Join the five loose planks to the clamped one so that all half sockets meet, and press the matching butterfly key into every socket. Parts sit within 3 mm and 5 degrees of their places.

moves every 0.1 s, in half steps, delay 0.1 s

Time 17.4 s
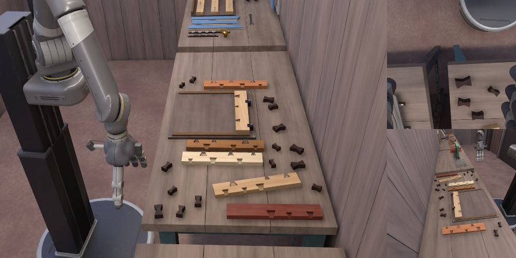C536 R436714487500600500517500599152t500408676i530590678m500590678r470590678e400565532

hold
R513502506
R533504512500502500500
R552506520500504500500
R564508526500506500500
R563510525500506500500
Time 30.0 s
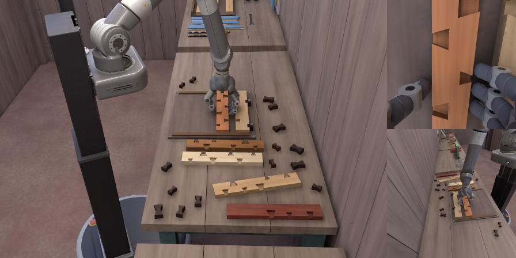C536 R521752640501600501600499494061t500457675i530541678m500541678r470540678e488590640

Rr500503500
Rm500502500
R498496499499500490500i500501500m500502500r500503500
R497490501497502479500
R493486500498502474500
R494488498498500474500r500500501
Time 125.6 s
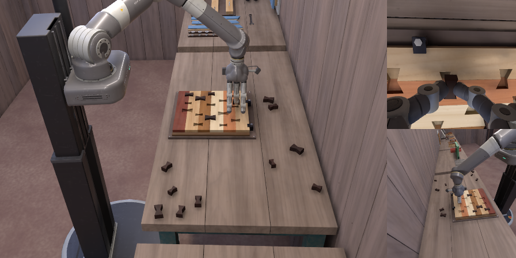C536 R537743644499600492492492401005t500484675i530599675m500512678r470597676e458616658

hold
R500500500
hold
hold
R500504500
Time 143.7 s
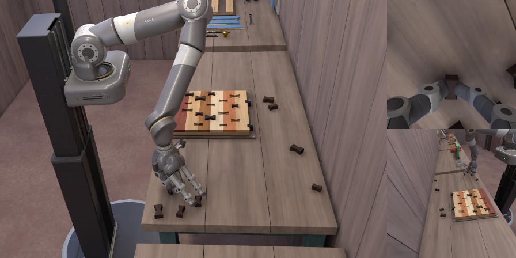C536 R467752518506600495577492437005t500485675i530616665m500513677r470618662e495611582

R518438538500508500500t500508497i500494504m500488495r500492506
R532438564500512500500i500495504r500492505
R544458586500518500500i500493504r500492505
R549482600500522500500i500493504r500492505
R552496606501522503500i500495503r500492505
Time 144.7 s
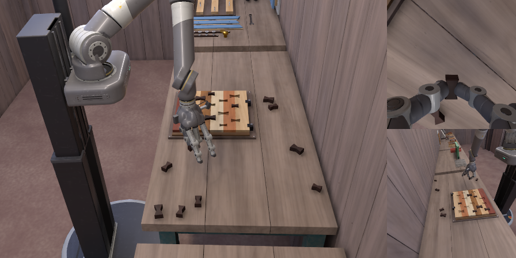C536 R488739567504600493551492414005t500485675i530599674m500513677r470598675e471590629

R508500618502524501500
R502500616500524500500
R494502618500524500500e425498570
R489500618503524499500e421502568
R488500617503522499500
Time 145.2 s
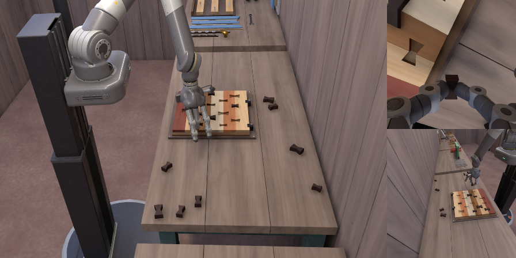C536 R488739600503600493530492405005t500485675i530595676m500513677r470597676e451588648

R486500615500522500500
R486500615500524500500
R486500618502524501500e415522552
R486500618502522501500e416528547
R486502615500522500500e423528540
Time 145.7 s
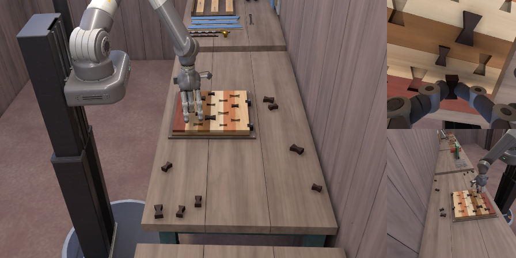C536 R485739633501600492509492401005t500485675i530595676m500513677r470597676e428593663

R486506608500522500500e435530533
R488512595502520501500
R492520569503514499500
R497524541503508499500
R498516518
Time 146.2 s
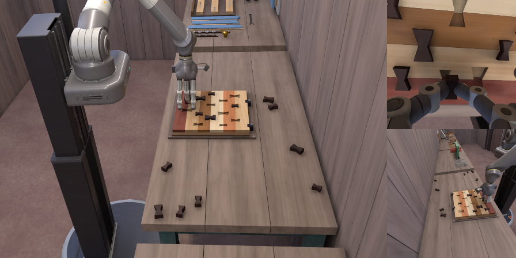C536 R482744655499600492494492400005t500485675i530595676m500513677r470597676e416602670

R501504503500502500500
hold
hold
R501506498
R501510498
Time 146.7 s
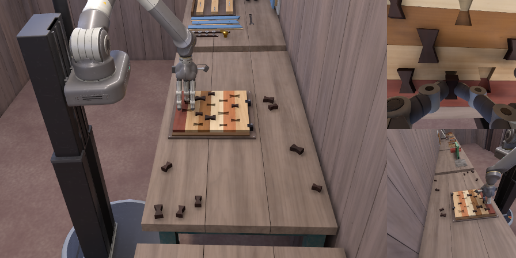C536 R482745656499600492493492401005t500485675i530595676m500513677r470597676e416603670

R500512500
R500510500
R498508499
R498506499
R500504500
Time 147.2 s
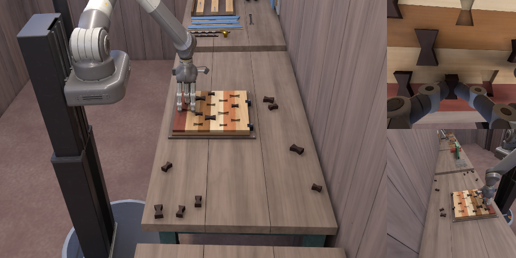C536 R482747656499600492493492401005t500485675i530595676m500513677r470597676e417604671

hold
hold
Rt500506498m500491497
Rt500502499m500497499
Rt500499500m500501500
Rt500498500m500502500
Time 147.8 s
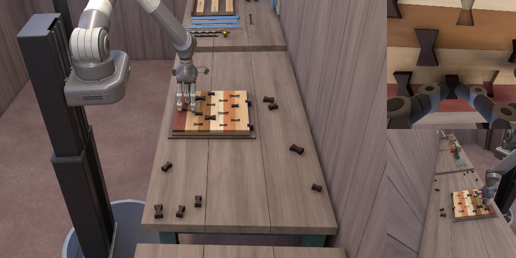C536 R482747656499600492493492401006t500485675i530595676m500515678r470597676e417605671

Rt500496500m500503500
Rt500495500m500503499
Rt500493501i500514492m500504500r500513492
Rt500493501i500519489r500520488
Rt500493501i500519488r500520487
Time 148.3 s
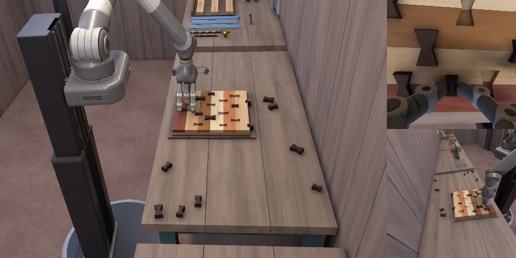C536 R482747656499600492493492401016t500480675i530605671m500519678r470607670e417605671

Ri500517488r500515489
R500500500t500495501i500512491
R499488497i500508493r500508493
R499476497i500504496r500505496
R499470494t500501500i500502498r500505496
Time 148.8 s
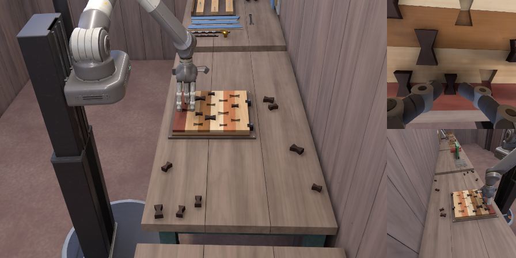C536 R482745655499600492493492401022t500474676i530623658m500520678r470622660e417602670

R499474490t500503500r500503497
R500486478
R500494471r500502498
R500502478r500504496
R499508487r500504496
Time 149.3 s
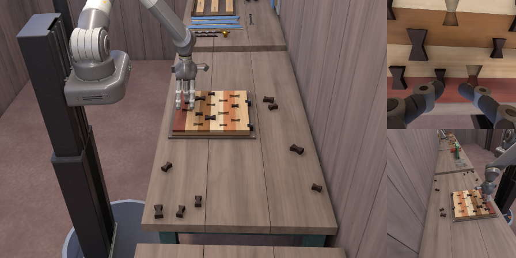C536 R482741650499600492493492401019t500477676i530624657m500520678r470622660e418598668

R499510494
R500510500r500504496
R500510500r500503497
R500512500
R500510500
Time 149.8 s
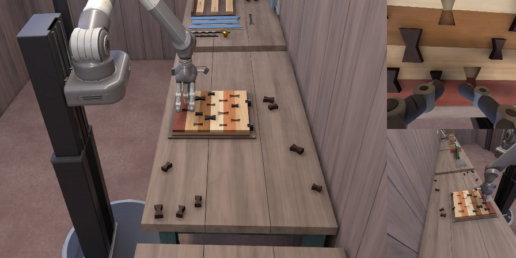C536 R482744650499600492493492401019t500477676i530624657m500520678r470621660e419600669

R500508500
hold
R499506497t500499500r500503497
hold
hold
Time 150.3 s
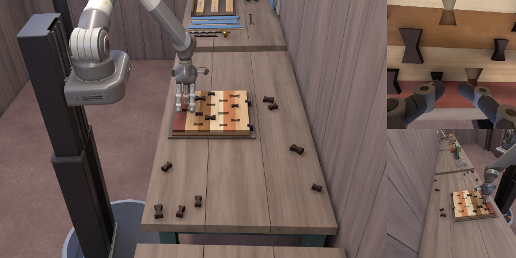C536 R482745650500600493493493400018t500478675i530624657m500520678r470620661e420601669

R501498477498506499500t500496500m500503500r500503497e499504502
R503490452497514501500t500496501
R506492422499524502500
R509496396500532500500t500499500r500503497
R511500378500536500500e568498480
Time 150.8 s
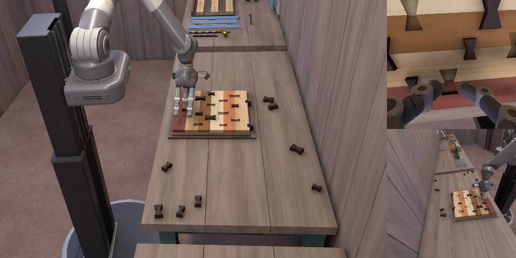C536 R483744634498600492476492403024t500475676i530624657m500522678r470619662e427599666

R509502374500538500500r500503497e575506478
R509502374500538500500r500507494e581510472
R510500377500538500500r500507494
R511500375499538502500
R511500375497538501500
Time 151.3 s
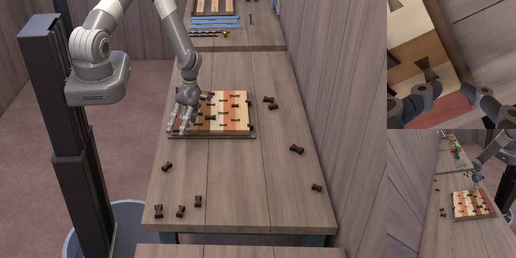C536 R485744599495600494443493418024t500475676i530624657m500523678r470624658e450601657

R509502374498538499500
R508502376500538500500e592526437
R509500374500538500500e589530432
R511500375498538499500
R510502377498538499500
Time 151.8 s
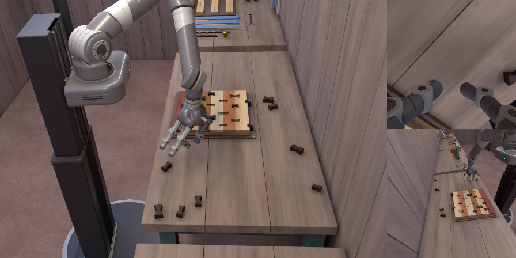C536 R487744565494600496417493444024t500475676i530624657m500523678r470625657e475608638

R509502374500538500500
R509500374499538502500
R511500375499538502500
R510500377498538499500e549536401
R508500376498538499500e542540401
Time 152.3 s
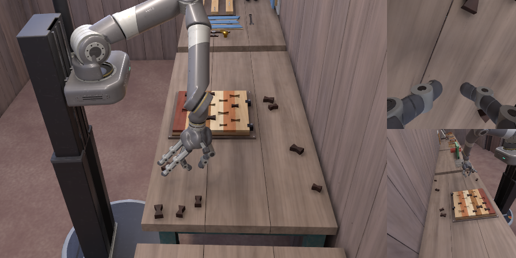C536 R489745530492600499403492478024t500475676i530624657m500523678r470625657e492616610

R506504382498536499500e533538407
R508506390498532499500
R506512418498524499500
R504516447498516499500
R502512475498508499500
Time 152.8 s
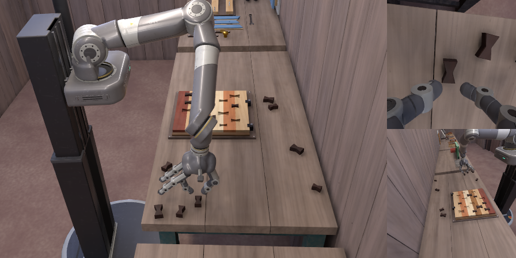C536 R491747504492600501400492505024t500475676i530624657m500523678r470625657e498625588

hold
hold
hold
R499514502
R499528502
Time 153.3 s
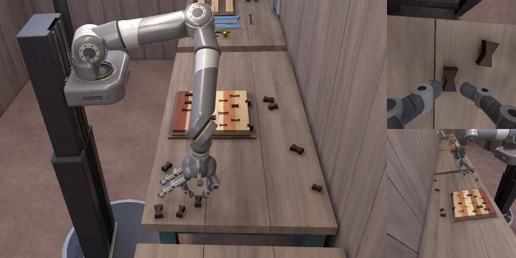C536 R491749504492600500400492506024t500475676i530624657m500523678r470625657e499627587

R499532502
R502526501
R500514500
hold
hold
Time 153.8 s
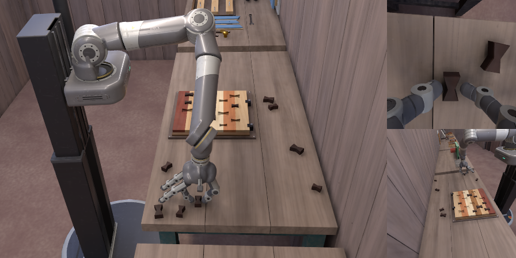C536 R491754504492600500400492506024t500475676i530624657m500523678r470625657e499631586

hold
Rt500504500m500496500
Rt500505500m500495500
hold
Rt500505500m500495500
Rt500505500m500495500
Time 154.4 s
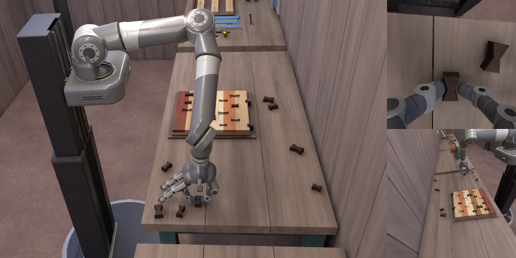C536 R491754504492600500400492506015t500479676i530624657m500518678r470625657e499630586

Rm500495500
Rt500505500m500495500
Rt500501499m500497498
Rt500504498i500496504m500492496r500497502
Rt500507497i500493506m500487494r500493506
R502496501t500508497i500493506r500492506
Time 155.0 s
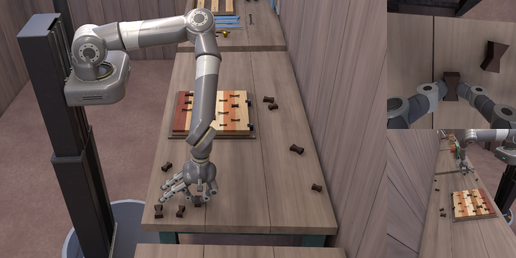C536 R491754504492600500400492506008t500482676i530623658m500514678r470623659e499630586

R504476505500498500500i500492506r500492506
R506454516500494500500t500508497i500492506r500492506
R515446546500482500500i500492506r500492505e488456554
R527452578502470501500i500492505r500492505
R537470599502462501500i500492505r500492505
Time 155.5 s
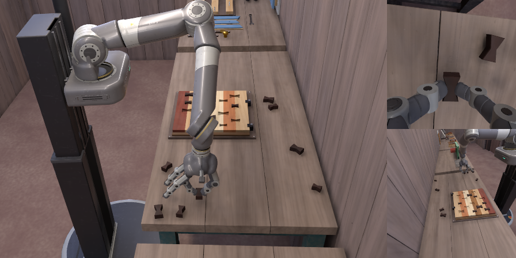C536 R493745511493600499400493496007t500483675i530611668m500514677r470610668e496621597

R541488609500458500500i500492505r500492505
R541498611500456500500i500492505r500492505
R540500613500456500500i500493504r500492504e463484588
R543500612502456501500
R541502611502456501500
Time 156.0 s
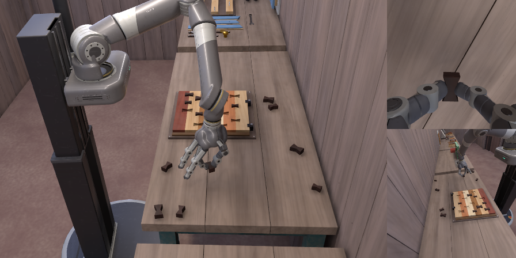C536 R505742541493600496410492456007t500483675i530600675m500514677r470599675e487614622

R541502611500456500500r500497501
R541500611500458500500
R541500611500456500500e455492561
R541500611503456499500e455494557
R541500611503456499500
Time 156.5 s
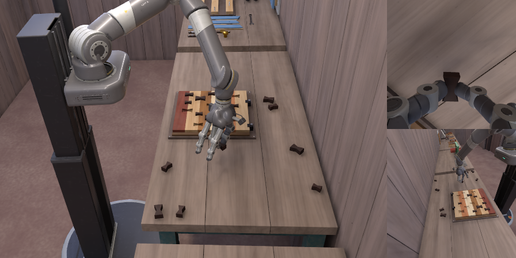C536 R517743572495600494437492423007t500483675i530599675m500514677r470595676e475611640

R541498611500456500500
R541500611500458500500
R541500611501458498500
R539502605501458498500
R534502594500462500500
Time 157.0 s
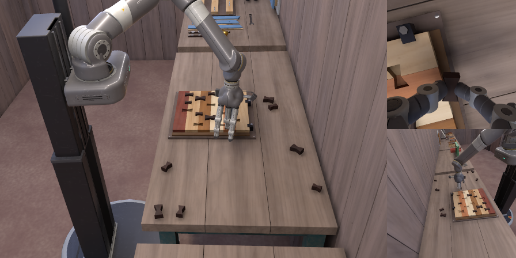C536 R529742602498600492473492404007t500483675i530599675m500514677r470595676e465611650

R526506573500472500500e485514519
R520508549503480499500e491514513
R511506524e499508504
hold
hold
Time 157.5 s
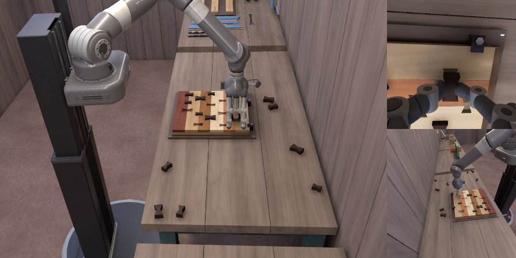C536 R535744617499600492493492401007t500483675i530599675m500514677r470595676e463614653

hold
R498506499
R499512497
R501512498
R500510500
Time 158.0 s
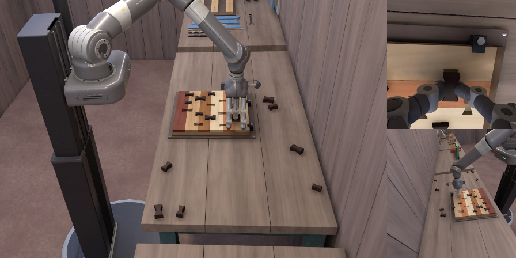C536 R535745617499600493493493401007t500483675i530599675m500514677r470595676e464615653

R498510499498500499500
R498508499
R500504500
hold
hold
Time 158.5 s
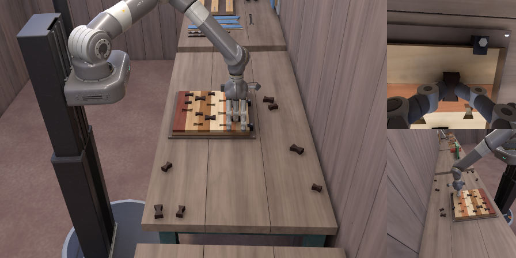C536 R535747617500600492493492401007t500483675i530599675m500514677r470595676e464616653

Rt500506498i500499500m500492497
Rt500502499m500497499
Rt500499500i500501500m500501500
Rt500498500i500501500m500502500
Rt500496500m500503500
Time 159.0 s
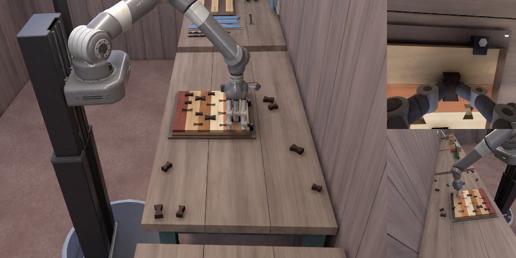C536 R535747617500600492493492401010t500482675i530599675m500516678r470595676e464616653

Rt500495500m500503499
Rt500494501i500512492m500505500r500514493
Rt500493501i500519488r500517491
R500498500t500494501i500519487r500517490
R499490497t500494501i500514489r500516489
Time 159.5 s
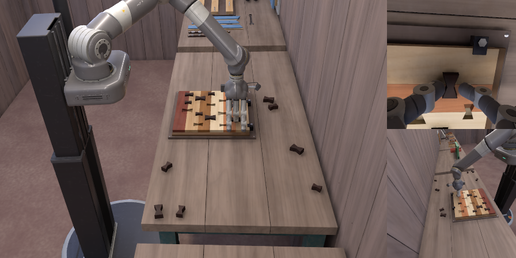C536 R535747617500600492493492401021t500476676i530616664m500521678r470610668e464616653

R499482494t500497500r500514490
R499478487t500501500i500509492r500510492
R499480480r500505496
R499490476r500502498
R499500476i500505496r500504496
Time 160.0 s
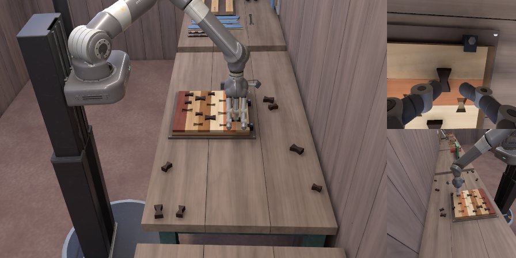C536 R534743613500600492493492401023t500475676i530622660m500521678r470622660e464612651

R498508484t500501500i500504496r500503497
R499510494i500503497r500504497
R500510500i500501499r500504496
R502510501r500503497
Rr500501499
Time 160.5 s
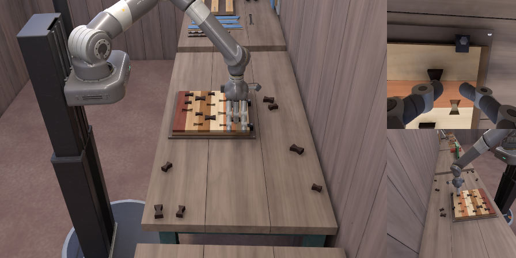C536 R534745611500600492493492401021t500477675i530625656m500521678r470625657e466613650

hold
hold
R492498480499494502500t500498501m500501500
R480492458499486502500
R467492427500476500500
R456498406501468498500m500501500
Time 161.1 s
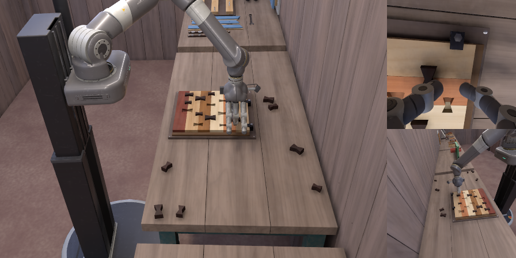C536 R531744605500600492501492400023t500475676i530625657m500522678r470625657e468608646

R448502394500464500500e532454437
R448504391500462500500e536458428
R446504390500462500500e539456413
R444502389500462500500
R447502388500462500500
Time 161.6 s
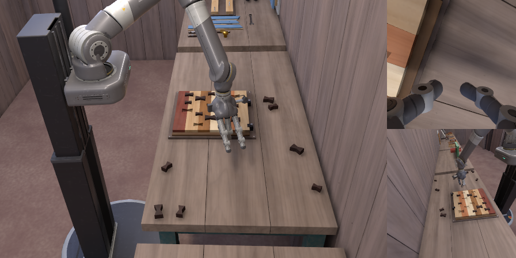C536 R517745576503600493535492407024t500475676i530625657m500523678r470625657e478595623

R447504388497462501500
R446504390497462501500
R446502390500462500500e520482379
R447502388500462500500e514488382
R447504388500462500500
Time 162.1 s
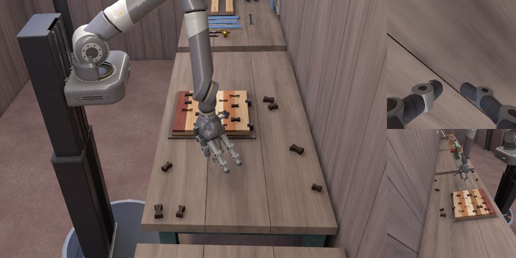C536 R501746545506600494566492425024t500475676i530625657m500523678r470625657e484589589

R448504391500462500500
R446504390500462500500
R446504390500462500500
R448504391499462502500
R450504395499464502500
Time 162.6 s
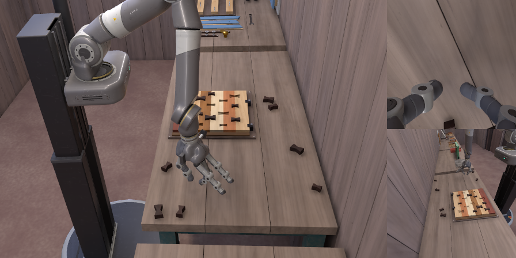C536 R486747515507600497588492454024t500475676i530625657m500523678r470625657e482590558

R453504401500466500500
R460502419498472499500e482514433
R470500440498480499500
R485500468
R497500491500498500500
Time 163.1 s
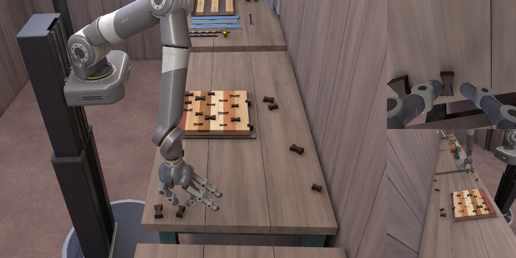C536 R475748493508600499597492478024t500475676i530625657m500523678r470625657e477593542

hold
hold
R499514502
R498528503
R499532502
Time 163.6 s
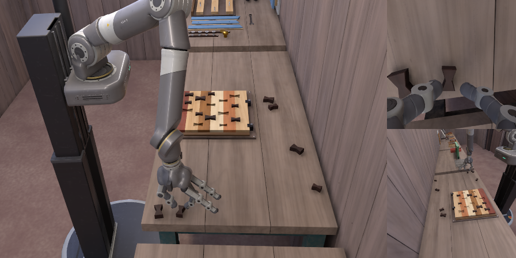C536 R475750493508600499597492479024t500475676i530625657m500523678r470625657e478595541

R499526502
R498514499
R500504500
hold
hold
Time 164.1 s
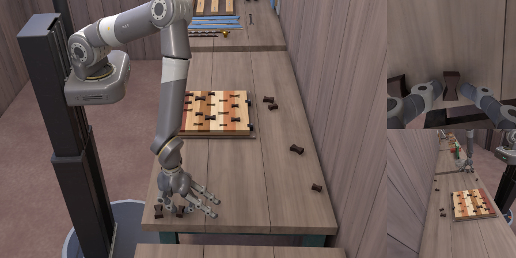C536 R475754493508600499597492479024t500475676i530625657m500523678r470625657e478598539

Rt500505500m500496500
Rt500506500
Rm500496500
Rt500506500m500495500
Rt500506500
Rt500506500m500495500
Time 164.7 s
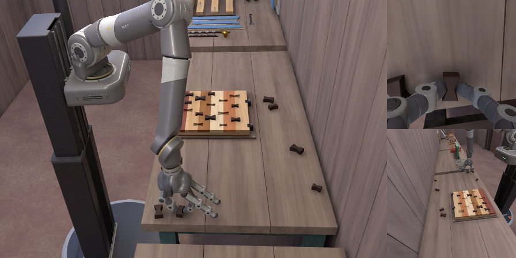C536 R475754493508600499597492479012t500482676i530625657m500517678r470625657e478598539

Rt500501500m500499500
Rt500503498i500498502m500494498r500498502
Rt500506497i500494505m500489496r500493506
Rt500509496i500493506m500486494
R501496503i500493506r500493506
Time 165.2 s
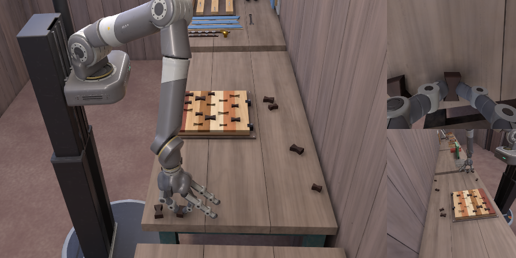C536 R475754493508600499597492479007t500484676i530619662m500515678r470619662e478598539

R501476513500504500500t500509497i500492506m500487495r500492506
R503458528500510500500i500492506r500492506
R509456566500522500500i500492506r500492506
R513468600499534502500i500492505r500492505
R518482622499540502500i500493505r500492505e512466594
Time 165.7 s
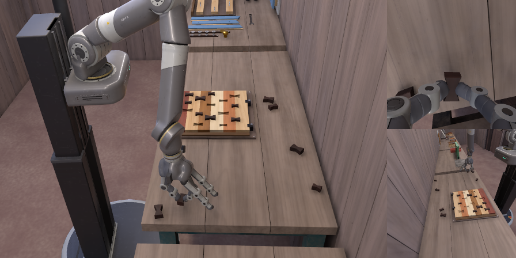C536 R477746506508600497593492463007t500485676i530610669m500515678r470610669e478588551

R519494628500542500500i500497502r500495503e512476594
R517500626502542501500i500497502r500494503e509482592
R517500626502542501500i500501499e504484592
R518498629500542500500e496482589
R518498629500542500500r500496502
